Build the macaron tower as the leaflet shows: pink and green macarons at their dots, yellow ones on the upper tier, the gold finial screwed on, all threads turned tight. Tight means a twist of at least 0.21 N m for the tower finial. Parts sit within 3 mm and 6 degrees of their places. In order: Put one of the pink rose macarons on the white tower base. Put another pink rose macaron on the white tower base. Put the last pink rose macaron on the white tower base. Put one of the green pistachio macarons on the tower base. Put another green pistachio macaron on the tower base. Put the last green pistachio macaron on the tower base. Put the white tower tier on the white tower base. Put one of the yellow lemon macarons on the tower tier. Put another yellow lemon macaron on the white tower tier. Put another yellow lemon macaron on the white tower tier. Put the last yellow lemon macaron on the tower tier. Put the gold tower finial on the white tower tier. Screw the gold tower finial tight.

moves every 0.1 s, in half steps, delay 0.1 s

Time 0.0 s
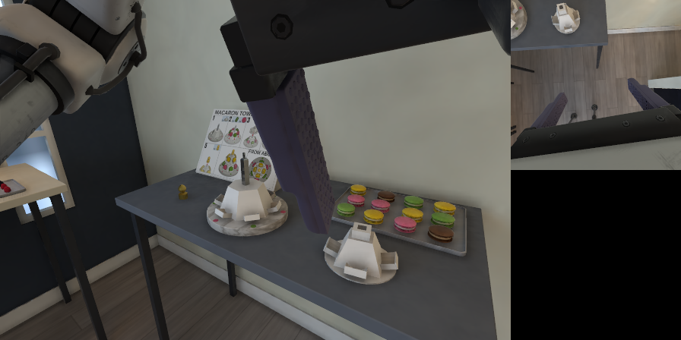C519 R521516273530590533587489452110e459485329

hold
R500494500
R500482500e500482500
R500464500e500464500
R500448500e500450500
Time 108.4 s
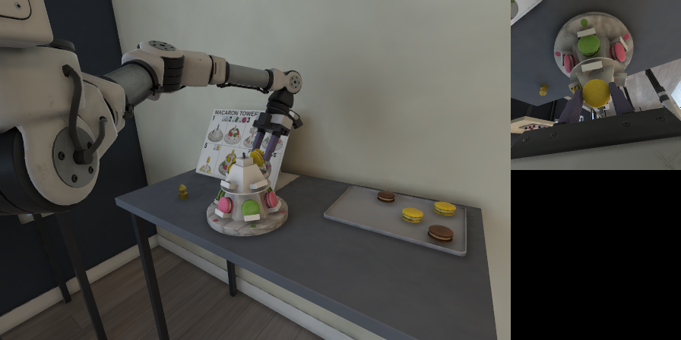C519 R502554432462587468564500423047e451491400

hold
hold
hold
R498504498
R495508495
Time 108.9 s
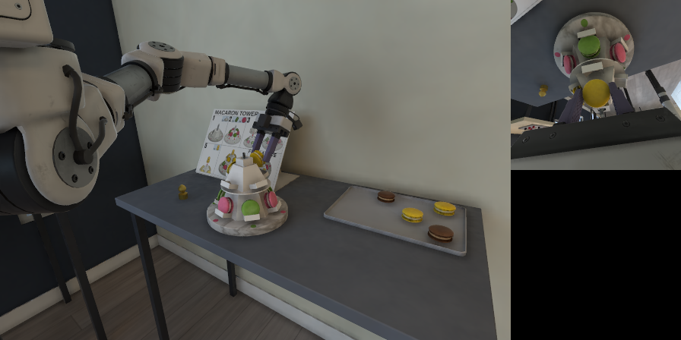C519 R501555432462587468564500423047e450492400

R493518493498500500500
R495524495
R498526498
R504522503
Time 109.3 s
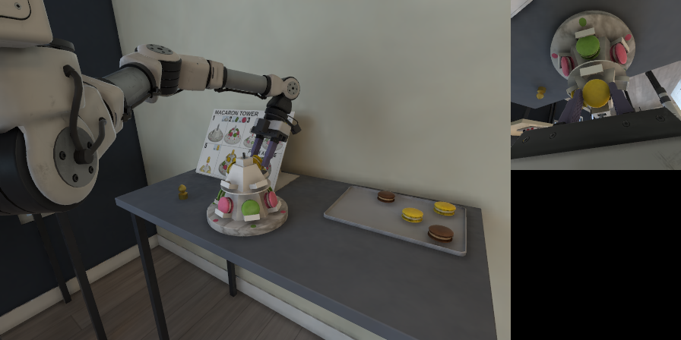C519 R500559430462587467564499423047e449493400

R506518503
R506516503
R504512503
hold
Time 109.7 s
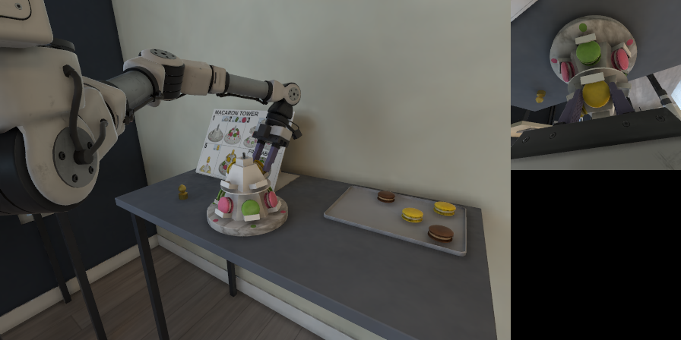C519 R501562431462586467564499423047e450495401

hold
R500504500500500500515
hold
hold
hold
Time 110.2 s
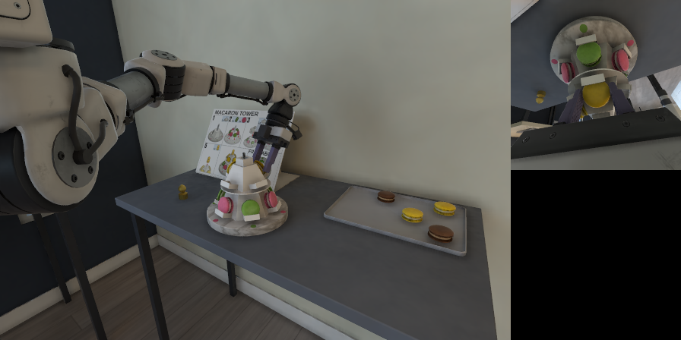C519 R501563431462586467564500423050e450496401

R500498500
R502494502
R505490505
R509480508
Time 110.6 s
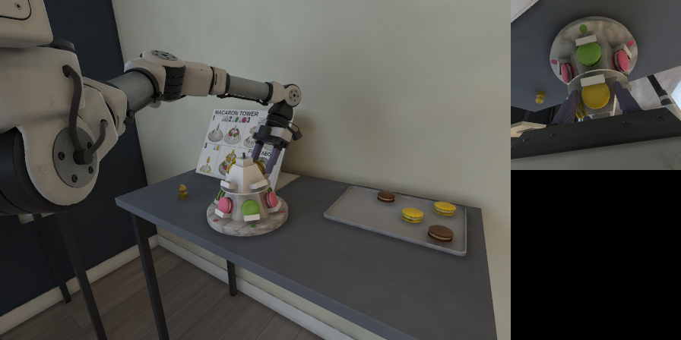C519 R501563431462586467564499423062e450496401

R515470509
R528452515500500498500
R545444519501500496500
R574458516504502489500
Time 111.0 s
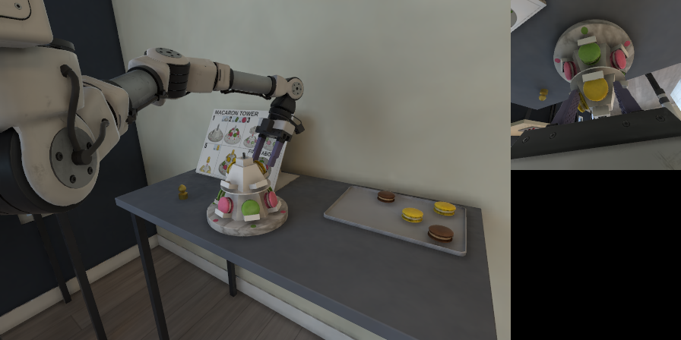C519 R504557433462587467564499423062e454494400

R600484507508506479500
R615508495511508472500
R618524490513510466500
R617534486515510464500
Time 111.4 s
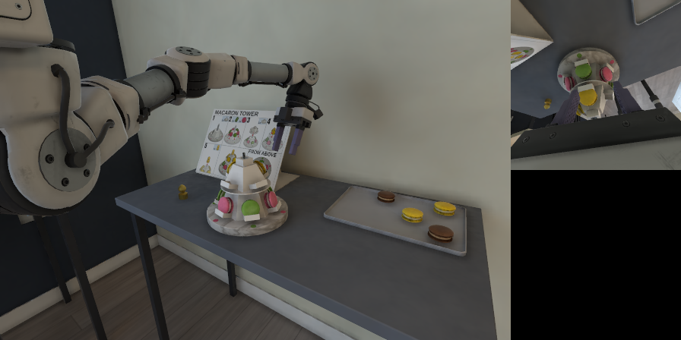C519 R522552435473592472562495421062e466495398

R615538483515510462500
R616540479517510463500
R614538479517512463500
R615536475517512463500
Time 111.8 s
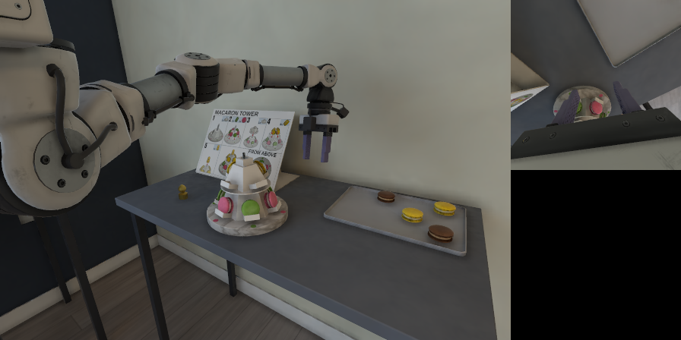C519 R545559432494598483554489417062e470498397

R615534473517512463500
R615532473519510465500
R615528471521510465500
R616526469521512465500e529512489
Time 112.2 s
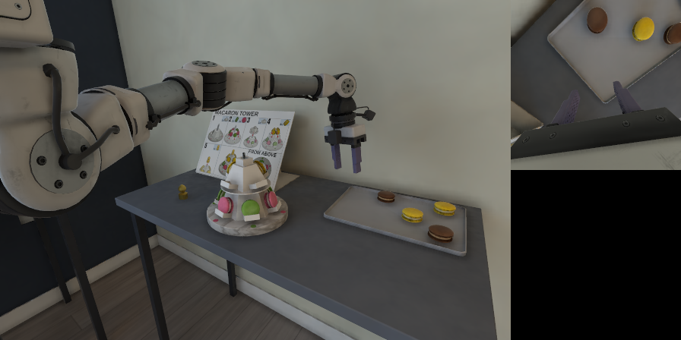C519 R568565428517598495545488412062e475502397

R616522469521512463500e530514490
R616518467521510463500
R615516465521510465500
R613516464522510468500
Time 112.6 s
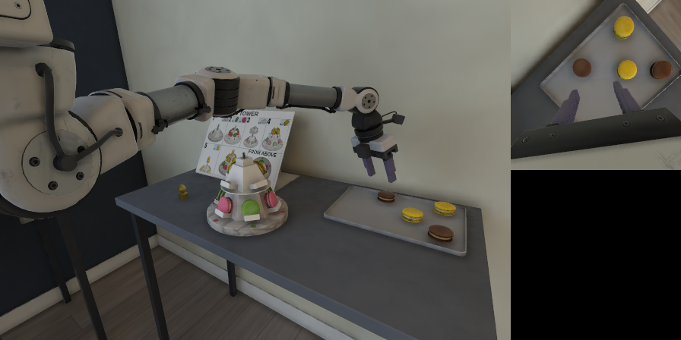C519 R591570422540592507536491407062e481506394

R608514468522510468500
R600516468519506473500
R589516472514504480500
R576522474
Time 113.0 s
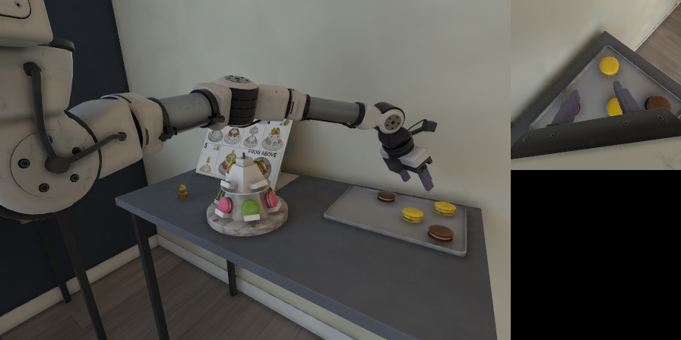C519 R612573416558580516530498405062e491511389

R563526481503502494500
R543530488
R523530494502500498500
R510524500
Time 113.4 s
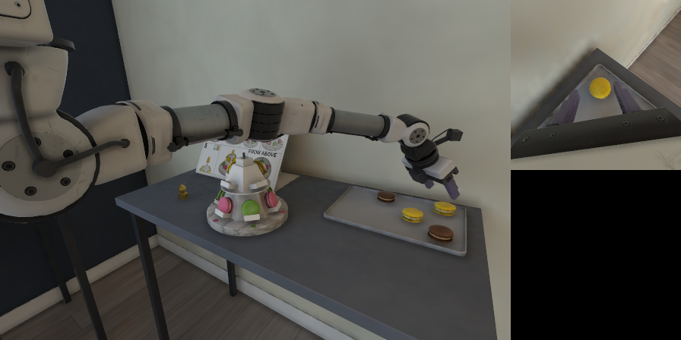C519 R625578412562577518528500404062e503517381

R506516501
hold
hold
hold
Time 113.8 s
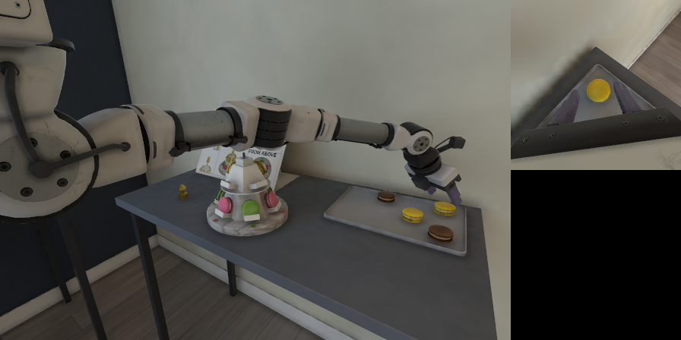C519 R627582412562577518528500404062e505520379

R502508500
R506518499
R511530498
R510534500
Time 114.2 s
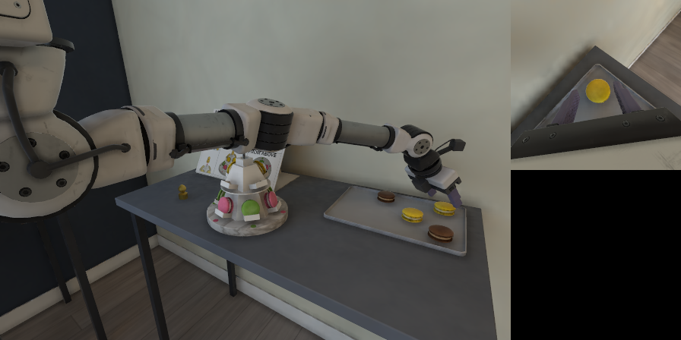C519 R628584412562576519529500404062e506521378

R508534501
R508526501
R506520501
R504512501
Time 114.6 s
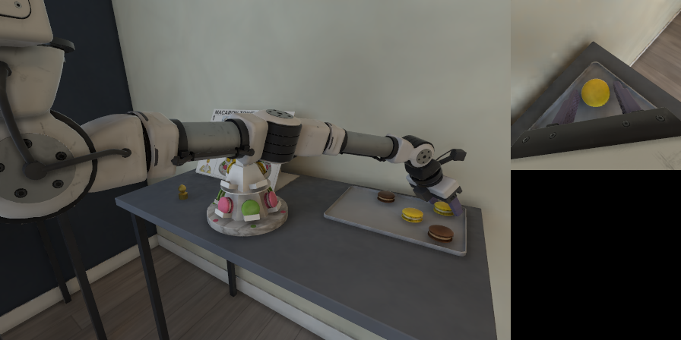C519 R630590412562576518529500404062e509526374

hold
hold
hold
R500500500500500500482
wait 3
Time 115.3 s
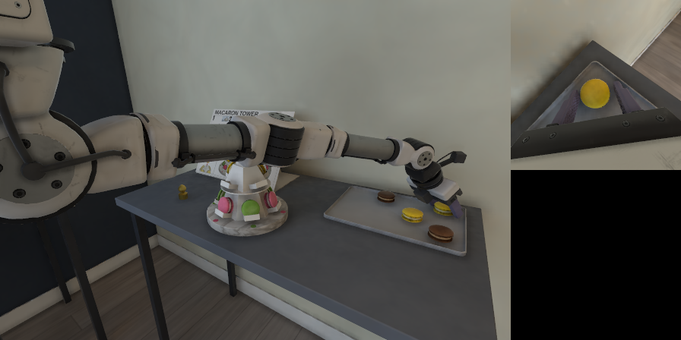C519 R630591412562576519529500404062e510528373

hold
R500500500500500500494
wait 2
R500496500
R500488500
R498474502
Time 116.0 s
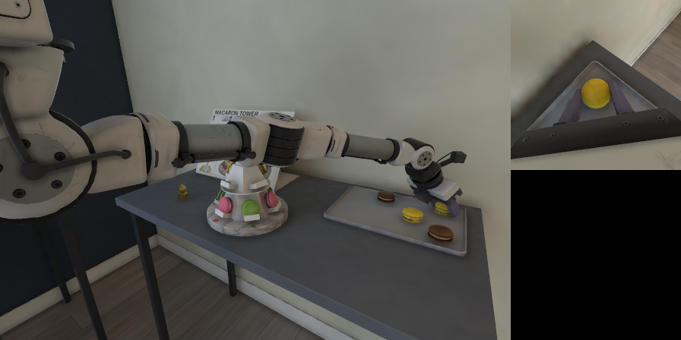C519 R630591412562576518529500404047e510527373

R494460501
R479440502502502502500
R459428502503504507500
R428428503510508514500
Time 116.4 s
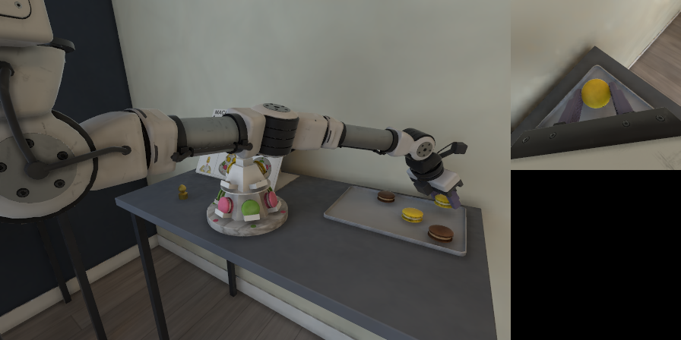C519 R628584412561577519528501404047e507522377

R407442499514514523500
R393458496519518530500
R393468494518520534500
R392474492518522534500
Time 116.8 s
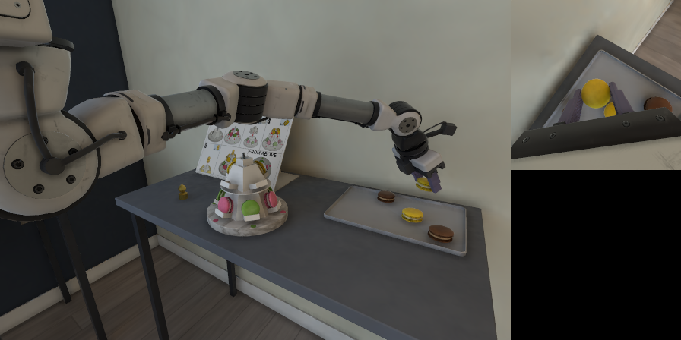C519 R611571412553582521519513403047e493506388

R392476492516522534500
R392478492516522536500
R392478490514522535500
R392480490514522535500e448454508
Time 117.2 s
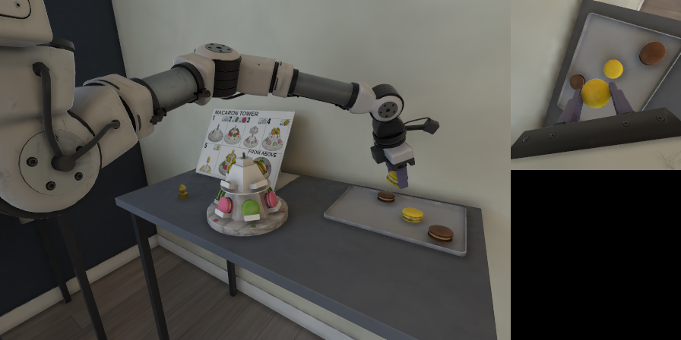C519 R590566410537589525500527404047e481494392

R390480489512522535500e442482517
R390478489509522536500e441500521
R392478492509524536500e441506521
R391478494509524536500e444496514
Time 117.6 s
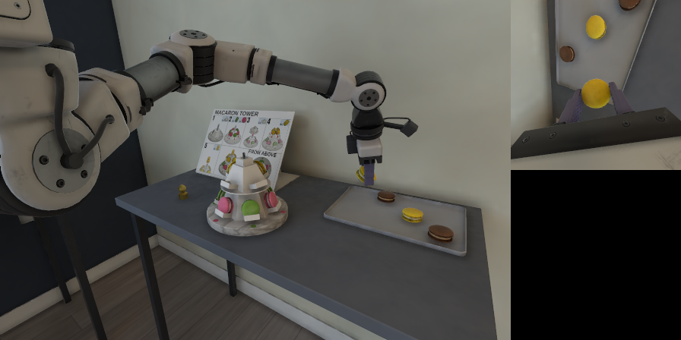C519 R568562408520594529478533408047e469488395

R391478496507524536500e444500514
R391474498505522538500e445496510
R392474500503522537500e447504510
R392474502503524537500e446494504
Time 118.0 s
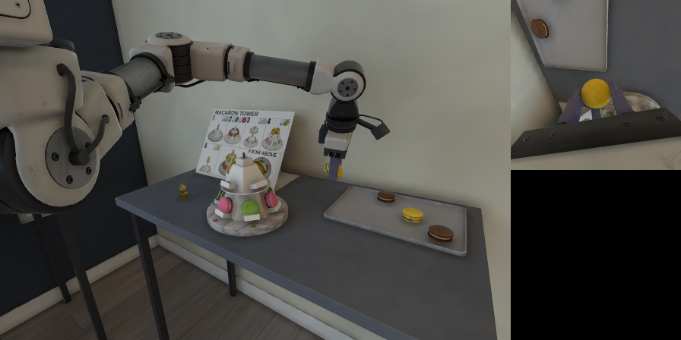C519 R546557406502595533455530416047e457488398

R391472504503524537500e445480498
R391470508501524539500
R392472512499522538500
R395476517500520535500
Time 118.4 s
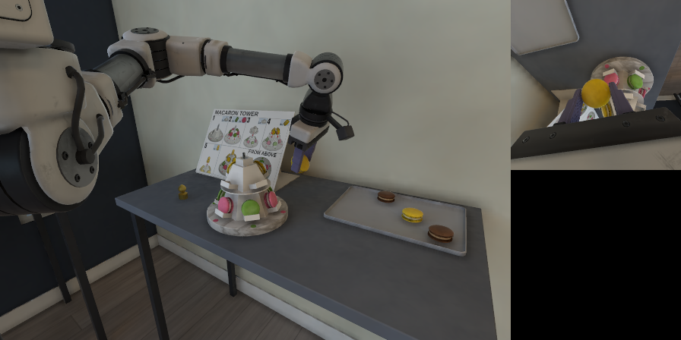C519 R524552407485592536436518425047e445484397

R401482520498518530500
R414496524497514524500
R432514526499508518500
R459528521
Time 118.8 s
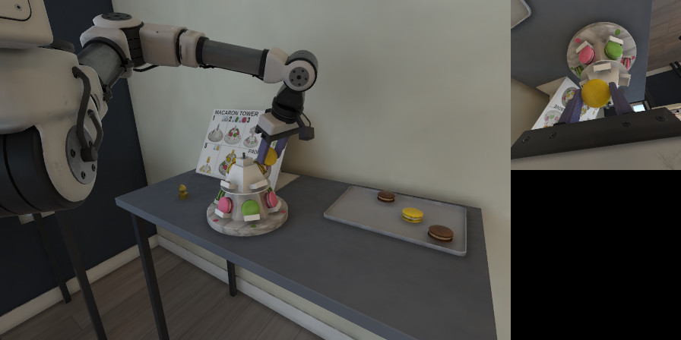C519 R505549411471588538425503434047e434479395

R481534513
R493528507
R497518504
R500508502
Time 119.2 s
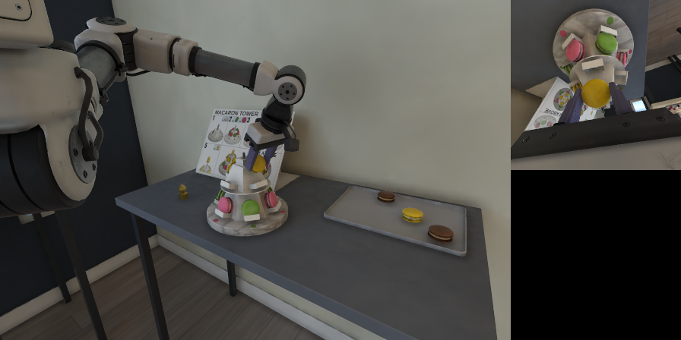C519 R499555414468587538424500435047e431481395

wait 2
R500500500
hold
R498502500
R496506501
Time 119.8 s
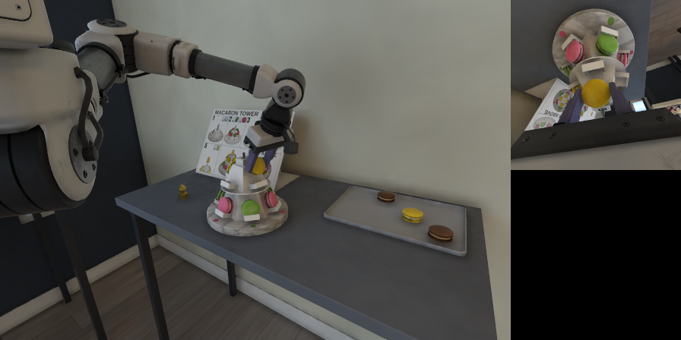C519 R499556414468587538424500435047e431481396

R493512505
R491520504498500500500
R493524503
R498526498
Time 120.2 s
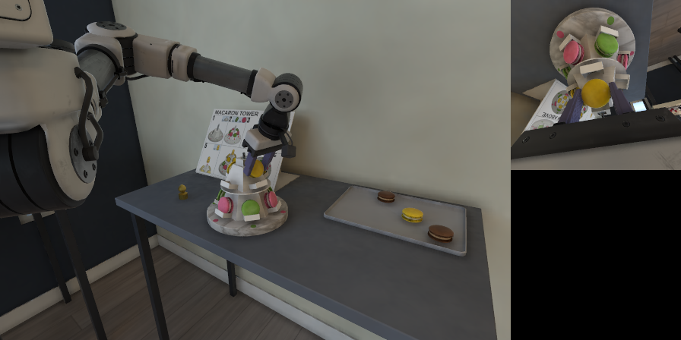C519 R498559415468587538424500435047e430482396

R503522494
R505518495
R505512497
R503508496
